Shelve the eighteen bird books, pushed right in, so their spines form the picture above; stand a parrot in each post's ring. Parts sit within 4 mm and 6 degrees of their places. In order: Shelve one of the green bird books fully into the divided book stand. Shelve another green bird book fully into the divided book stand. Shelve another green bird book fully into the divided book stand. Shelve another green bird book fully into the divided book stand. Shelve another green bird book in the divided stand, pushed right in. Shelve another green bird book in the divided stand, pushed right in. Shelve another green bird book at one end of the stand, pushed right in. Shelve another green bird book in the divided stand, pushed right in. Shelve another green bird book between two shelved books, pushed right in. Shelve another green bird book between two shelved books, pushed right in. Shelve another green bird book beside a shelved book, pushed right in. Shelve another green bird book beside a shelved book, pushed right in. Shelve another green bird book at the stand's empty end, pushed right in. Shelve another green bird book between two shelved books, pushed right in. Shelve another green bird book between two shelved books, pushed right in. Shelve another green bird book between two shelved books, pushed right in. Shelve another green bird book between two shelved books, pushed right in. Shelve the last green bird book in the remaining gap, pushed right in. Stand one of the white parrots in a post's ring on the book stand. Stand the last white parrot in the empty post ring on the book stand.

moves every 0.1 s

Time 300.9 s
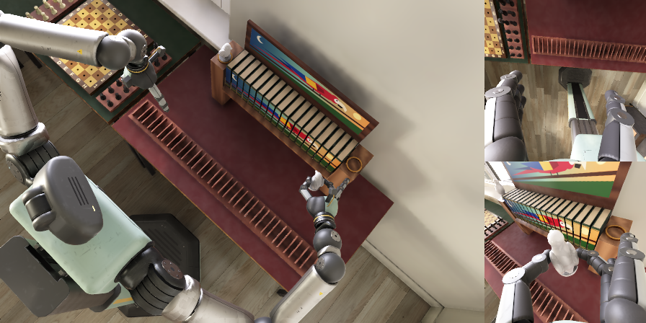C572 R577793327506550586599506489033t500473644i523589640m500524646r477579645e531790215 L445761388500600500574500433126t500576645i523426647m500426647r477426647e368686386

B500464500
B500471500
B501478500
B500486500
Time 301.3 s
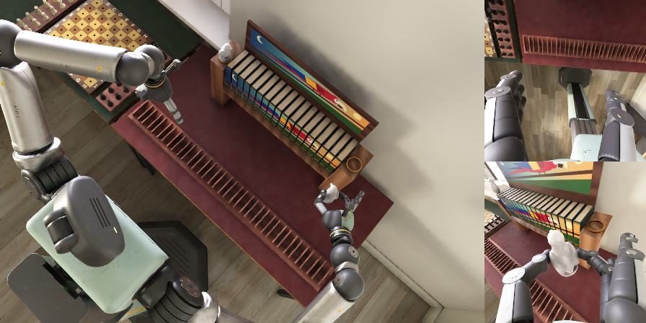C572 R587793318506550586599506489033t500473644i523589640m500524646r477579645e541790206 L455761379500600500574500432126t500576645i523426647m500426647r477426647e378686377

hold
hold
hold
hold
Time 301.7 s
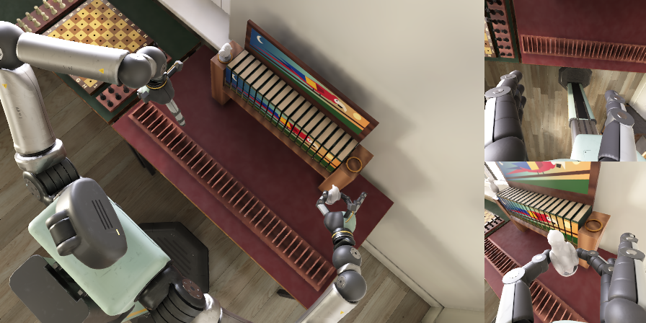C572 R588793318507550586599506489033t500473644i523589640m500523646r477579645e542790205 L455761379501600500574499433126t500576645i523426647m500426647r477426647e379686376

hold
hold
R509499511500495500500
R517498525500491500500e522481530
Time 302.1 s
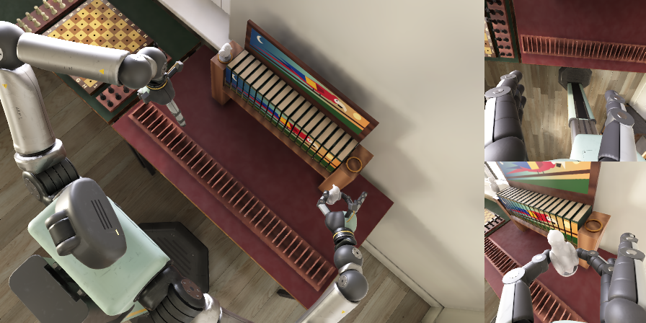C572 R590793319504550587599506492033t500473644i523589640m500523646r477579645e544789207 L456761378500600500574500432126t500576645i523426647m500426647r477426647e380686376

R522497532499489500500e525475539
R524499532499489500500e524475548
R523498530500489500500
R518497526500490500500
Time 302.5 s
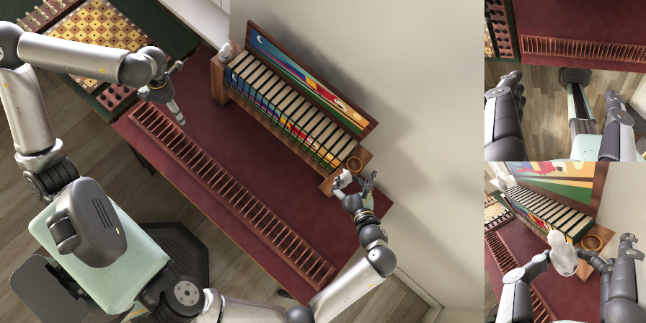C572 R600793333489551586599507509033t500473644i523589640m500523646r477579645e554778227 L456761379500600500574500433126t500576645i523426647m500426647r477426647e379686376

R516497523499491499500e512462548
R516497522499494499500e509457546 L497499499
R517497522500497500500e503456547
R514501522e499458551
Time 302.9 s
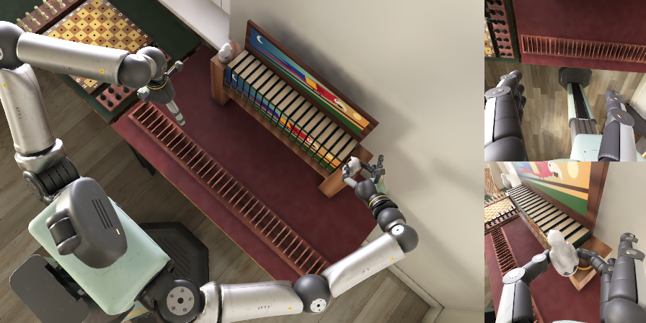C572 R608793343479551584598508520033t500473644i523589640m500523646r477579645e558761247 L455761379500600500574500432126t500576645i523426647m500426647r477426647e379686376

R512500517e493463551
R512497512500502499500e492473539
R511497508e495487519
R504499504e498496507
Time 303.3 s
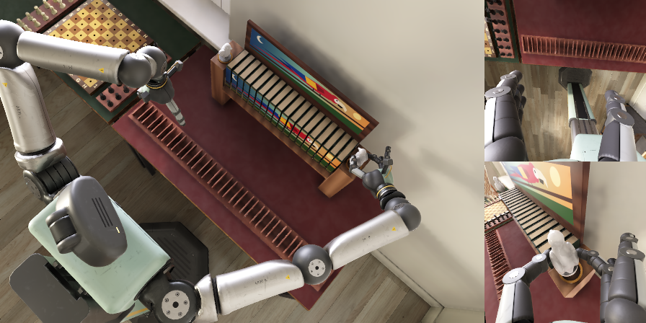C572 R615793350481551584598507518033t500473644i523589640m500524646r477579645e556749262 L455761379500600500574500433126t500576645i523426647m500426647r477426647e379686376

R499503500499500500500
hold
hold
hold
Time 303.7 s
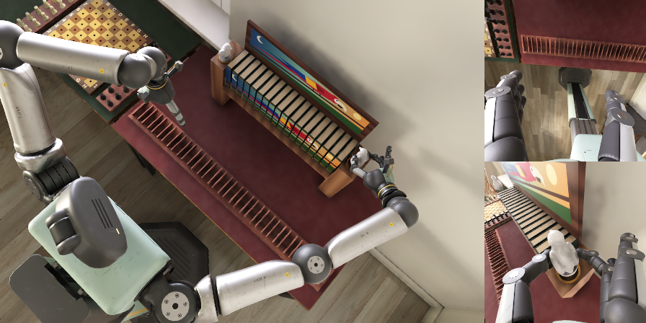C572 R615794350481551584598507519033t500473644i523589640m500523646r477579645e556749263 L456761379500600500574500432126t500576645i523426647m500426647r477426647e379685376

hold
hold
hold
R495499498
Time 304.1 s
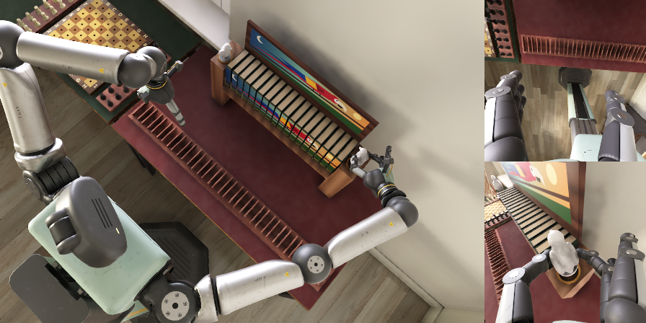C572 R615794350481551584598507518033t500473644i523589640m500523646r477579645e555749263 L455761379500600500574500432126t500576645i523426647m500426647r477426647e379685376

R494498498
hold
hold
hold
R497503498
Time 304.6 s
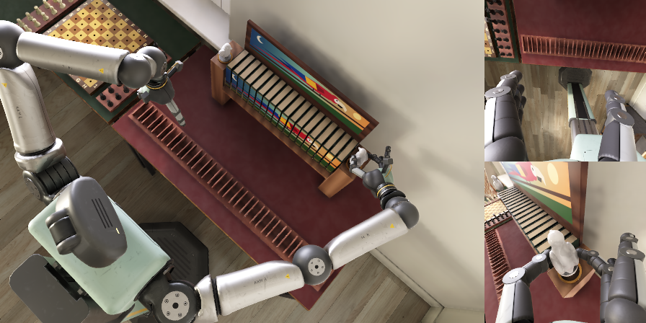C572 R615794350481551584598507518033t500473644i523589640m500523646r477579645e556749262 L455761379500600500574500432126t500576645i523426647m500426647r477426647e379685376

R498508497499500499500
R498512497
R497512499
R497510499
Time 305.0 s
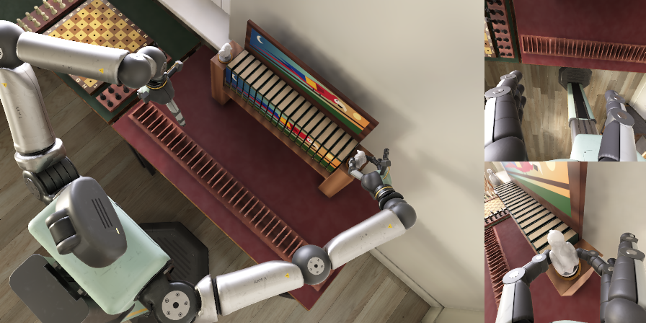C572 R615799349481552583598506518033t500473644i523589640m500523646r477579645e556751263 L455761379500600500574500432126t500576645i523426647m500426647r477426647e379685376

R497506499
R496505499
R496505498
hold
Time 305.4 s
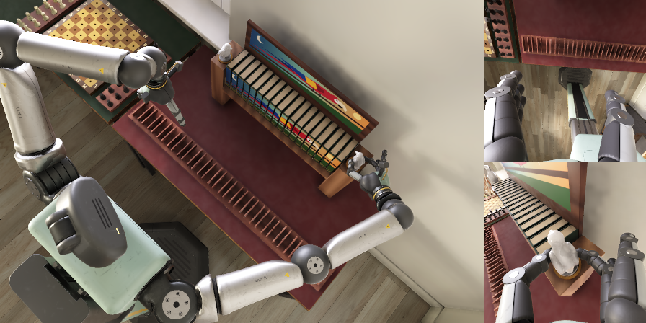C572 R615802349481552583598506519033t500473644i523589640m500524646r477579645e556753263 L455761379500600500574500432126t500576645i523426647m500426647r477426647e379685376

hold
hold
hold
R497501500t500511497m500484495
Rt500499500m500499500
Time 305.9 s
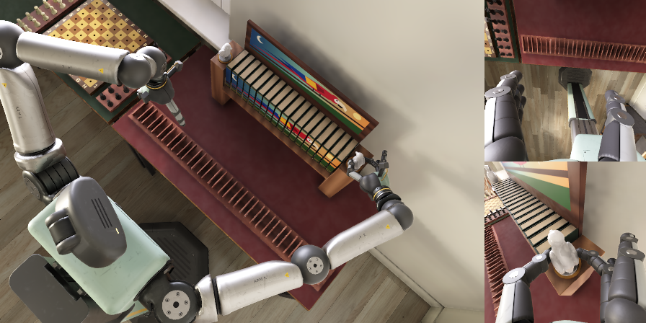C572 R615802349481552583598506518033t500473644i523589640m500524646r477579645e556753263 L455761379500600500574500432126t500576645i523426647m500426647r477426647e379685376

Rm500501500
hold
Rt500499500
Rm500501500
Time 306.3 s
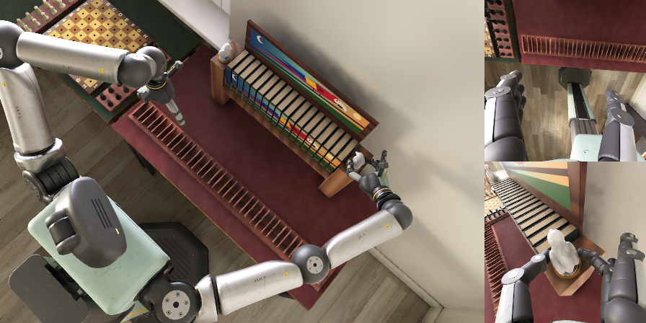C572 R615803349481552583598506518037t500471645i523589640m500526646r477579645e556753263 L455761379500600500574500432126t500576645i523426647m500426647r477426647e379685376

Rt500495500i500501499m500505500r500502499
Rt500490500i500507495m500509500r500512494
Ri500510492m500509500r500517490
Rt500495500r500515490
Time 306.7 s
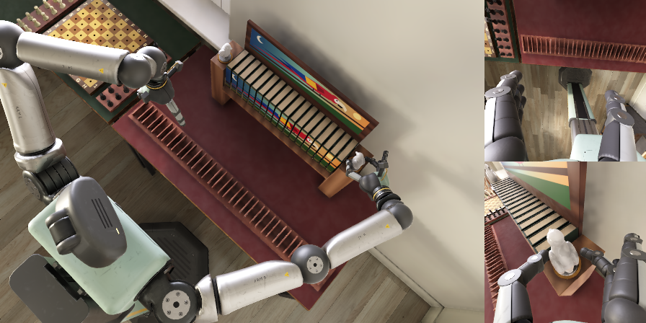C572 R615803349481552583598506518051t500464645i523595636m500533646r477589640e556753263 L455761379500600500574500432126t500576645i523426647m500426647r477426647e379685376

Ri500507494r500512491
Rr500508493
R498495494r500506496
R500490485
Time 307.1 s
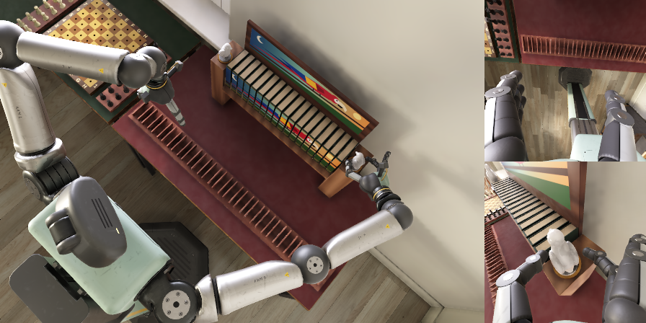C572 R615802348481552583598506518055t500463645i523599632m500536646r477601630e556753262 L455761379500600500574500432126t500576645i523426647m500426647r477426647e379685376

R501487476i500504496
R501488472
R501491468e506499470
R500494465i500504496e506502459
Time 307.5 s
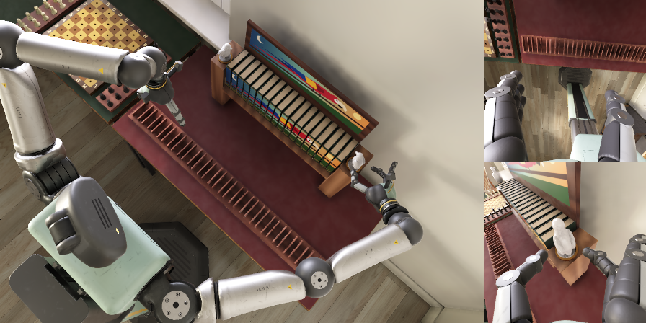C572 R617798337481552583598506518055t500463645i523599632m500536646r477602629e558751252 L455761379500600500574500432126t500576645i523426647m500426647r477426647e379685376

R499496464i500504496e504502463
R499497469e501500476
R498498480
hold
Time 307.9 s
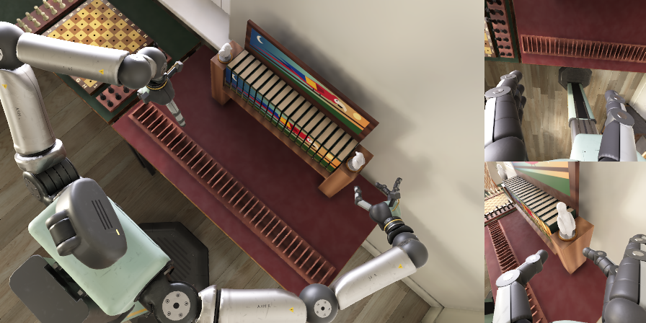C572 R618797325481552583598506518055t500463645i523599632m500536646r477602629e559752238 L456761378500600500574500432126t500576645i523426647m500426647r477426647e379686376

hold
R497499501
hold
hold
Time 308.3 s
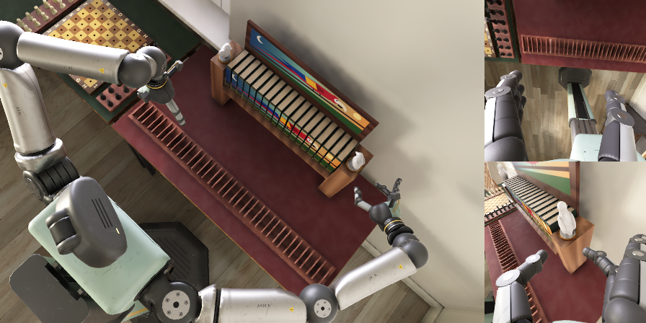C572 R618797324481552583598507518055t500463645i523599632m500536646r477602629e559752238 L455761379500600500574500433126t500576645i523426647m500426647r477426647e379686376

hold
hold
R498498500
hold
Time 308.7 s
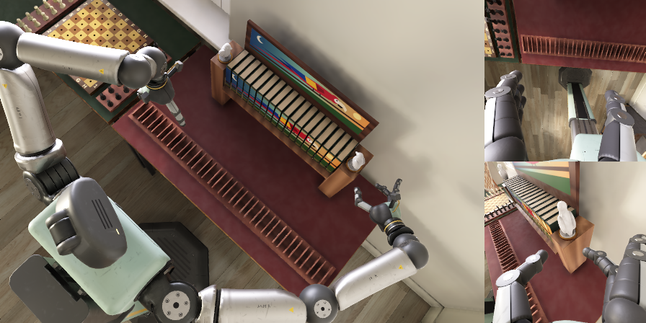C572 R618797324481552583598507518055t500463645i523599632m500536646r477602629e559752239 L456761379500600500574500432126t500576645i523426647m500426647r477426647e379686376

hold
hold
hold
hold
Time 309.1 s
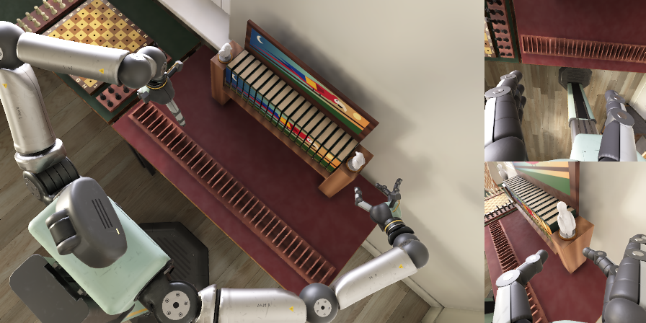C572 R618797324481552583598507518055t500463645i523599632m500536646r477602629e559752239 L456761379500600500574500433126t500576645i523426647m500426647r477426647e379686376

hold
hold
hold
hold
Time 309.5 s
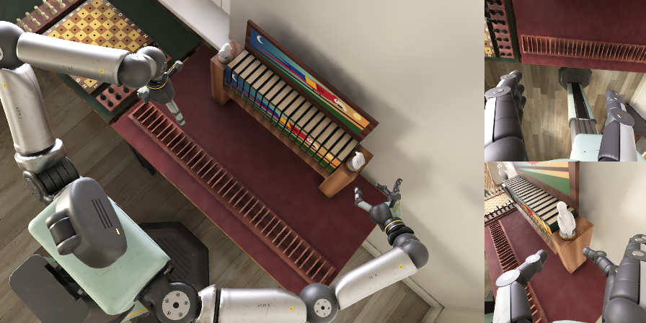C572 R618797324481552583598506518055t500463645i523599632m500536646r477602629e559752239 L456761379500600500574500432126t500576645i523426647m500426647r477426647e379686376

done
